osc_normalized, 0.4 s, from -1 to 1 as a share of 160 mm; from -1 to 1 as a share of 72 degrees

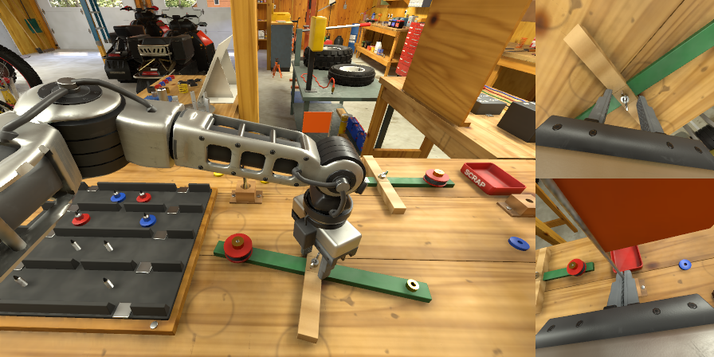R 551 -616 135, 70 1 -71, 2 -100 0, 2. L 370 -76 37, 0 0 -100, -88 -48 0, 44. Base. Camera 126 3 410, 79 3 -61, 3 -100 0

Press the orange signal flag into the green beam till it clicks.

[0.000, 0.000, 0.000, 0.000, 0.000, 0.000, 1.00, 0.001, 0.058, 0.279, 0.000, 0.000, 0.000, 0.20, 0.000, 0.000, 0.000]
